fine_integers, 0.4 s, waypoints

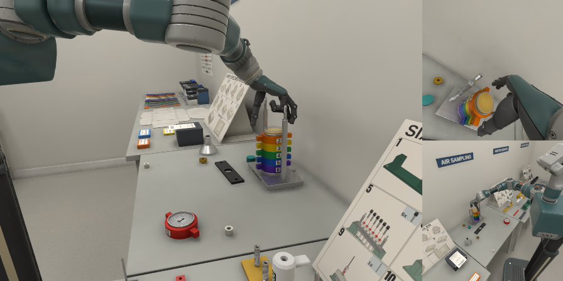R 604 -302 181, -3 -6 -100, 86 -52 0, 96, tips 15 -10 124, 24 104 125, 6 104 126, -10 40 66, -21 39 60. Base. Camera -11 -833 388, 56 77 -31, 80 -60 -5
60395,-30231,18108,27015,15252,-922,9600,1462,-953,12367,2419,10395,12482,625,10350,12553,-1018,3984,6600,-2111,3906,5963,0,0,0

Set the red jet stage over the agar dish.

51369,-27997,19054,26867,15384,-1061,9600,1461,-990,12443,2412,10409,12541,619,10369,12551,-1024,3991,6595,-2074,3878,5985,-6,-3,-1
